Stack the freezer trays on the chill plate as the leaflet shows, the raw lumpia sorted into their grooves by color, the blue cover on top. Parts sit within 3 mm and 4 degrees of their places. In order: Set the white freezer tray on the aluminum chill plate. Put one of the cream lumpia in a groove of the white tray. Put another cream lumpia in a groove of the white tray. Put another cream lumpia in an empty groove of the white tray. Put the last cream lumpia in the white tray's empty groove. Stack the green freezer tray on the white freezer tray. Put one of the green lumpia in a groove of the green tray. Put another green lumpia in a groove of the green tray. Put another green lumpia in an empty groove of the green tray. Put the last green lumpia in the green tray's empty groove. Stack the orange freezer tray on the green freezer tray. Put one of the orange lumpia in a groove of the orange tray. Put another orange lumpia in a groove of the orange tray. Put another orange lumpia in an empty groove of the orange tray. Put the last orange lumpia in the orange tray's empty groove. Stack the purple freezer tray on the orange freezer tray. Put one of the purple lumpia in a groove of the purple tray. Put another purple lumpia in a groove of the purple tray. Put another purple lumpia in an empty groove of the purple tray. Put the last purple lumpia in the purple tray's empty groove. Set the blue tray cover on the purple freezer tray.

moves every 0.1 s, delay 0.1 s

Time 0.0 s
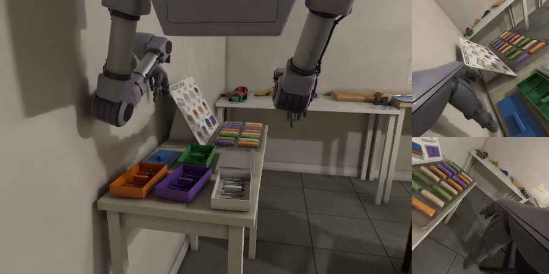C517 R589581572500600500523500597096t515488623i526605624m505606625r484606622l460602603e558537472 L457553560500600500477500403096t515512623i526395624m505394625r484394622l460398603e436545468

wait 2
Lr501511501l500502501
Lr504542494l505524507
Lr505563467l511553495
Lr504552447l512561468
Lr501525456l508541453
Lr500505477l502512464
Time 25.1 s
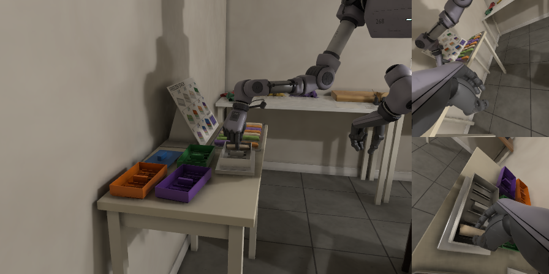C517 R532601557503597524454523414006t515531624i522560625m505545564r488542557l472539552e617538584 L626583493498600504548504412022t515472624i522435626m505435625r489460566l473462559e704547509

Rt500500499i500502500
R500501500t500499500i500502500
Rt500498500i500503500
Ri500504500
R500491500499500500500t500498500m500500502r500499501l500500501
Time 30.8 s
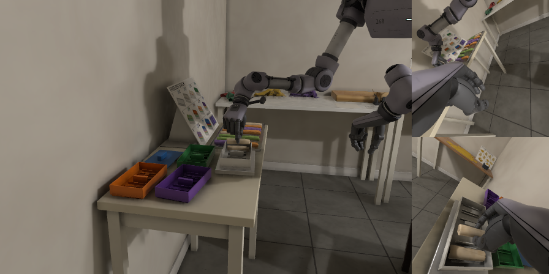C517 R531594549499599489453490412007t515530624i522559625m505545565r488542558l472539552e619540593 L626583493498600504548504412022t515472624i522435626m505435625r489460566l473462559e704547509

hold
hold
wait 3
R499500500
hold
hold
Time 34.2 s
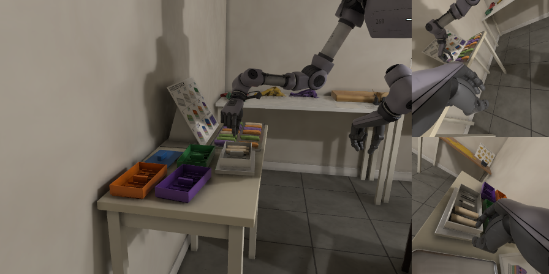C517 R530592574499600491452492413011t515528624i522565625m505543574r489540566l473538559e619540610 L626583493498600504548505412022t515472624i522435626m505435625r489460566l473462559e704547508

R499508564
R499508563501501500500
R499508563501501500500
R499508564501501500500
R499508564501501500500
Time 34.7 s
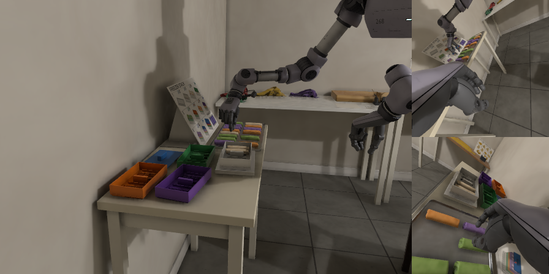C517 R530596607498600493451493413011t515528624i522565625m505543574r489540566l473538559e619533634 L626583493498600504548504412022t515472624i522435626m505435625r489460566l473462559e704547508

R498508560501501499500
R499511549501501500500
R499514533501501500500
R501511515
R500504504
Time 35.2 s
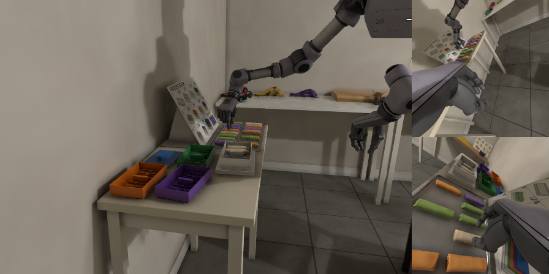C517 R530602632499600494449494414011t515528624i522565625m505543574r489540566l473538559e614525644 L626583493498600504548504412022t515472624i522435626m505435625r489460566l473462559e704547509

hold
hold
hold
hold
R499507500t500497500i500503500
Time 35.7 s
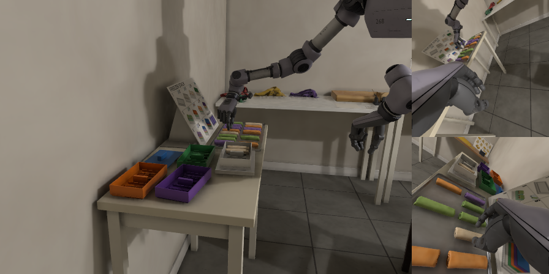C517 R530602632499600495449495414011t515528624i522565625m505543574r489540566l473538559e614525644 L626583493498600504548504412022t515472624i522435626m505435625r489460566l473462559e704547509

R499513500500499500500
R499515499
R500512500
R500508500
hold
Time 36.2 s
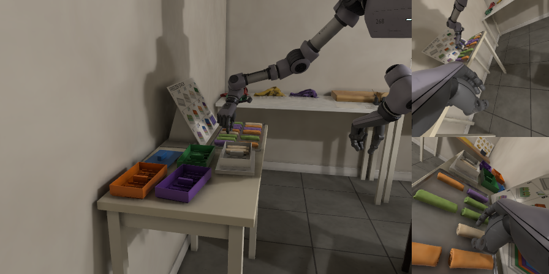C517 R530608632499600494450494414015t515525624i522568625m505543574r489540566l473538559e609525639 L626583493498600504548504412022t515472624i522435626m505435625r489460566l473462559e704547509

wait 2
Rt500501500
Rt500504500i500497500
hold
Rt500504500i500497500
Rt500503500i500497500
Rt500503500i500497500
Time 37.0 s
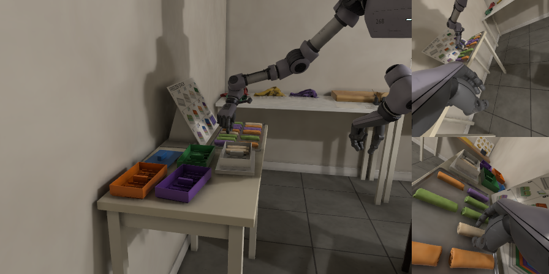C517 R530608632499600495450495414011t515529624i522565625m505543574r489540566l473538559e609525639 L626583493498600504548504412022t515472624i522435626m505435625r489460566l473462559e704547509

Rt500503500i500497500
Rt500499500i500501500
Rt500503499i500497499m500500499r500500499l500500499
Rt500506498i499494498m500500497r500500497l500500497
R500497500
R500481498m500500497r500500497
R500466492499500500500t501505499m500500497r500500497l500500498
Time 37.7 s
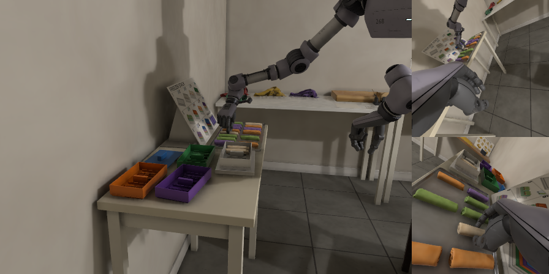C517 R530608632499600495450495414006t515531624i522563625m505543572r489540563l473538557e609525639 L626583493498600504548504412022t515472624i522435626m505435625r489460566l473462559e704547509

R500468470498499500500m500500497l500500498
R499479445496499500500m500500497r500500497l500500498
R499489429495499500500m500500497r500501497l500501498
R499493429496500501500
R499494430497500501500
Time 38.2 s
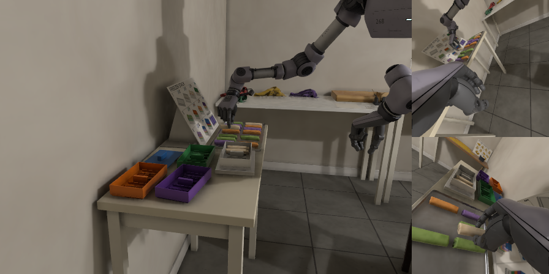C517 R529596613499600491451491413006t515532624i522562625m505543567r489540559l473538554e617530640 L626583493498600504548504412022t515472624i522435626m505435625r489460566l473462559e704547509

R499494428496499501500i500495499m500501498r500501499l500501499
R498493429496499500500
R498493430496499500500
R498494430497499501500
R499494430497499501500
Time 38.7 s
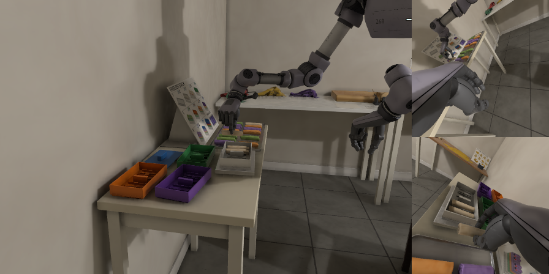C517 R528592576498599484452485414006t515532624i522562625m505544565r488542557l472539553e617538617 L626583493498600504548504412022t515472624i522435626m505435625r489460566l473462559e704547509

R499494429497500501500
R498494431497500501500
R499494429496499500500t502505499i500495499l500500499
R499496433496499500500
R499507448
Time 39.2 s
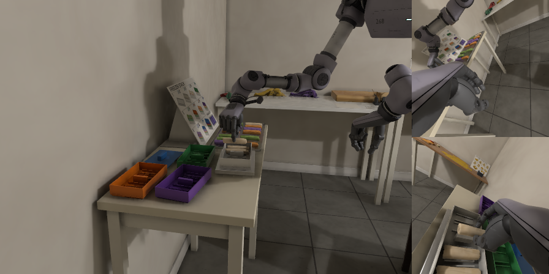C517 R527589539497598479453480414006t515532624i522561625m505544565r488542557l472539553e615538589 L626583493498600504548504412022t515472624i522435626m505435625r489460566l473462559e704547509

R500518467499500501500
R500516486t500506499i499494498
hold
hold
hold
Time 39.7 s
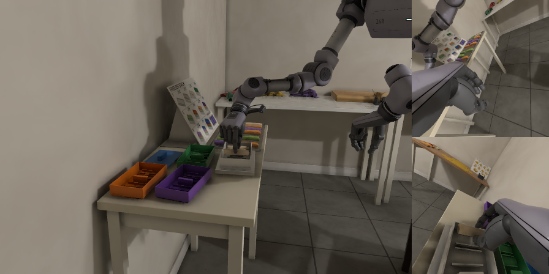C517 R526594523497597476454477414005t515532624i522561625m505544565r488542557l472539552e612533578 L626583493498600504548504412022t515472624i522435626m505435625r489460566l473462559e704547509

R500508501500499500500
R499516501
R498519501500499500500
R499515500
R500508500
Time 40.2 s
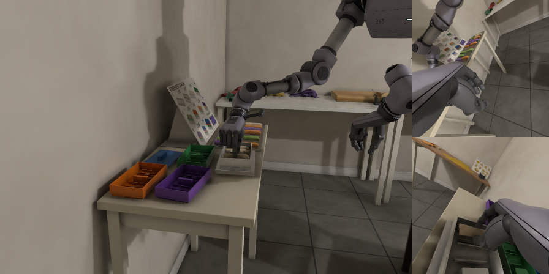C517 R526599524497597476455477414005t515532624i522561625m505544565r488542557l472539552e609532578 L626583493498600504548504412022t515472624i522435626m505435625r489460566l473462559e704547509

hold
hold
hold
Rt501503499i500497499
Rt500499500i500499500
Ri500501500
